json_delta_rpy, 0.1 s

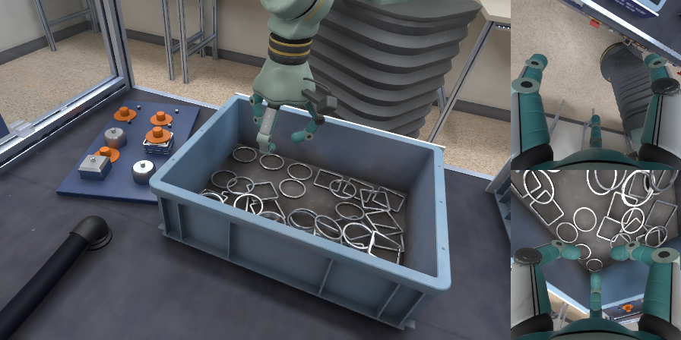R 244 -509 111, 0 0 -100, -47 -88 0, 48, tips 0 -32 132, 27 16 132, -27 16 132. L 482 108 377, 0 0 -100, 0 -100 0, 142, tips 0 82 147, 71 -41 147, -71 -41 147. Base. Camera 596 -815 443, -60 46 -65, 55 83 7

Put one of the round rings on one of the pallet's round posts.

{"right": {"position": {"x": 7.2, "y": 4.9, "z": -12.8}, "rotation": {"roll": 0.0, "pitch": 0.2, "yaw": -0.3}, "grip": 0.33}, "left": {"position": {"x": 0.2, "y": -0.3, "z": 0.0}}}
